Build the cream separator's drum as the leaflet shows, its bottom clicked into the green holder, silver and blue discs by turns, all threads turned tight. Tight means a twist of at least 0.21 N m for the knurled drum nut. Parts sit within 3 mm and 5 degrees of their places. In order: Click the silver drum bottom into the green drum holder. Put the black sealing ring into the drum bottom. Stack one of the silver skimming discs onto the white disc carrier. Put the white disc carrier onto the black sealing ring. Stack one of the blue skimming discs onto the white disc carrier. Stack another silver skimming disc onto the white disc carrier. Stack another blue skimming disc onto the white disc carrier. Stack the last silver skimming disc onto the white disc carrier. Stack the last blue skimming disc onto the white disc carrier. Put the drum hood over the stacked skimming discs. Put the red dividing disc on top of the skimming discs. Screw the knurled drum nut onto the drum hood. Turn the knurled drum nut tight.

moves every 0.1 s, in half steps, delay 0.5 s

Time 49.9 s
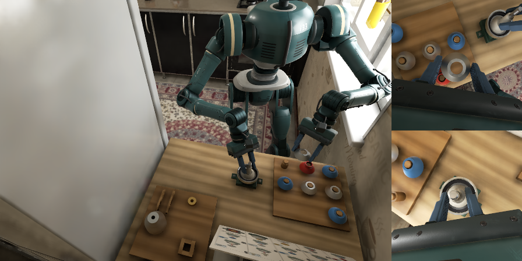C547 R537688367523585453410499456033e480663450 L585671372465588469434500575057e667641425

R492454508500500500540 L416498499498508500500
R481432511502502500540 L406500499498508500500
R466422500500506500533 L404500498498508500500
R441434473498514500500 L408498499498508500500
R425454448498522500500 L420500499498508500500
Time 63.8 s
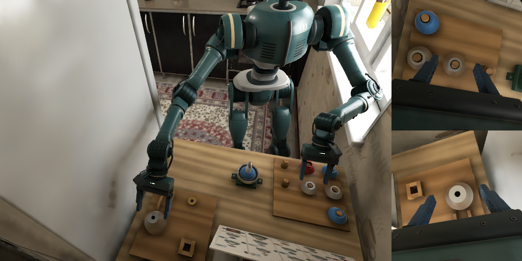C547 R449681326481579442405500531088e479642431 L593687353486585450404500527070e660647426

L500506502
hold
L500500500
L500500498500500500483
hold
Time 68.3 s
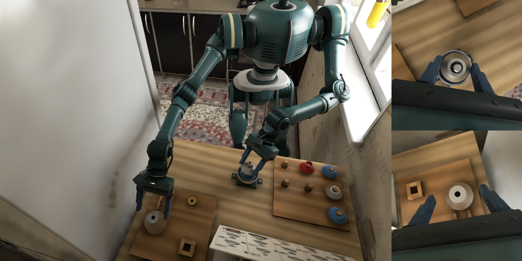C547 R449681326481579442405500531088e479642431 L536686368457585469444501583057e625642422

hold
hold
hold
L500500500
hold
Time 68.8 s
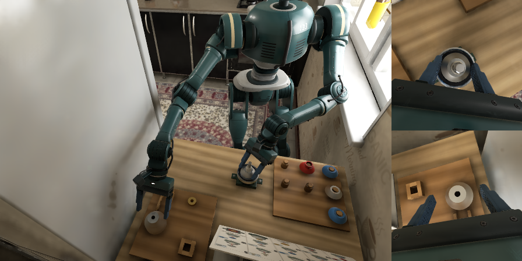C547 R449681326481579442405500531088e479642431 L536691368457585469443501582062e625645423

hold
L500482500
L506466500
L534460500502492500500
L564466502502484498500
L588480501502478498500
L602498502504474498500
L608508502504472498500
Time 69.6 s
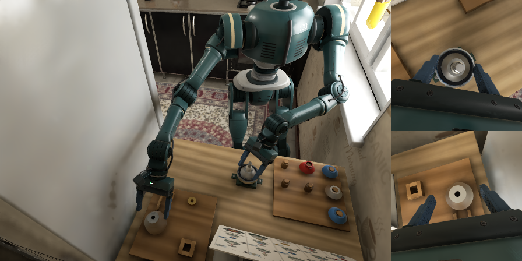C547 R449681326481579442405500531088e479642431 L536688368457585469443501582070e625644423

L608508502504474498500
L608506502502474498500
L608506504504474498500
L608506504504472498500
L608506502504472498500
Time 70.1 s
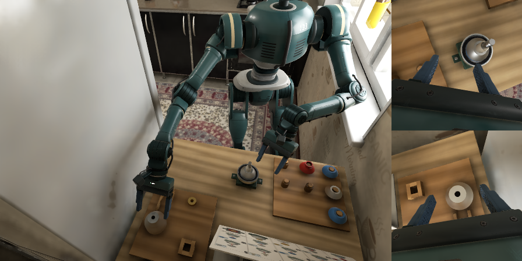C547 R449681326481579442405500531088e479642431 L557683368464586464430500571070e641645421

L608506502504474498500
L606506502502474498500
L602506504502474498500
L594506503504478498500
L572504502504484498500
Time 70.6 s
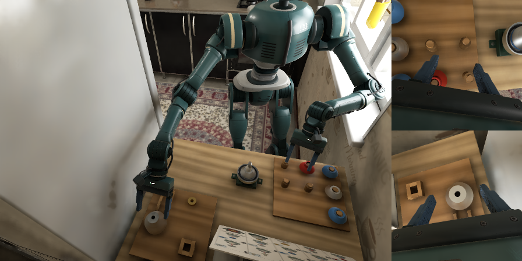C547 R449681326481579442405500531088e479642431 L586684369475587458414500551070e663647427

L548502503502488498500
L522500501
hold
hold
hold
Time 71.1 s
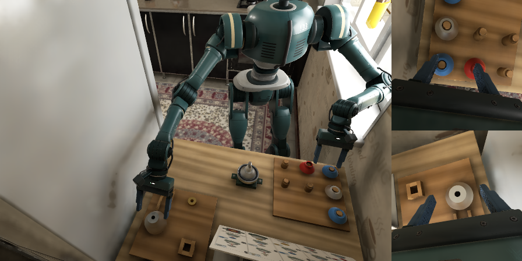C547 R449681326481579442405500531088e479642431 L614686370486589457405500531070e680647437

L502512494
L505524490
L505538490
L504542492
L502538496
L500528498
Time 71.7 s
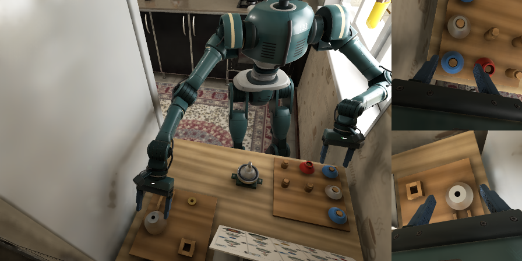C547 R449681326481579442405500531088e479642431 L618686370488589456404500527070e684646439

L500518500
hold
L500502500
L500500500500500500483
hold
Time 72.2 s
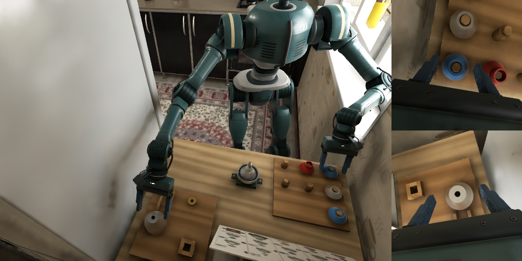C547 R449681326481579442405500531088e479642431 L619695368488589456404500527070e683649440

L500500500
hold
hold
hold
L500500500500500500494
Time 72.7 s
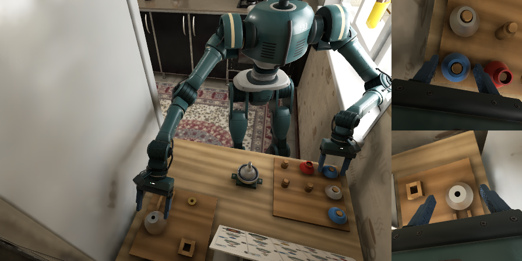C547 R449681326481579442405500531088e479642431 L619697368488589456404500527070e682650441

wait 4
L500484500
L496464500
L486440499
L472428500
L446430499500510500500
L420446499500524500500
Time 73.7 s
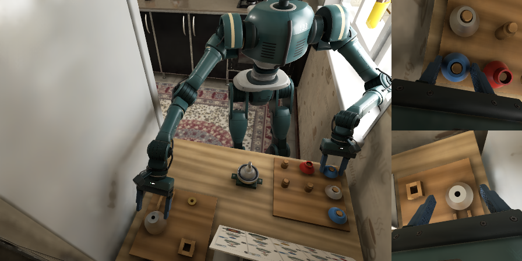C547 R449681326481579442405500531088e479642431 L619697368488589457404500527057e682650441

L404468498500528500500
L398482498500526500500
L396488500498526500500
L396490500498526502500
L396490500500524502500
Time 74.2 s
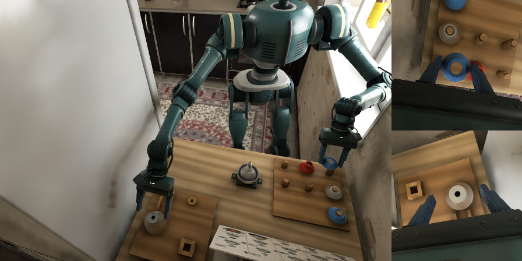C547 R449681326481579442405500531088e479642431 L610681368485589457405500533057e680645435

L398490500500524500500
L398490500498526500500
L396488500498526502500
L398490500500524500500
L398488500500524500500
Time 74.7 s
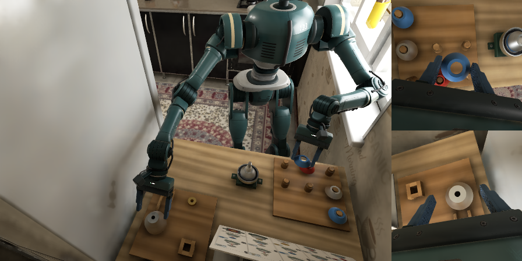C547 R449681326481579442405500531088e479642431 L582676368475589462416500555057e662643425

L404490500498524500500
L414490501498522502500
L436494500498516502500
L458496500500510500500
L480498501
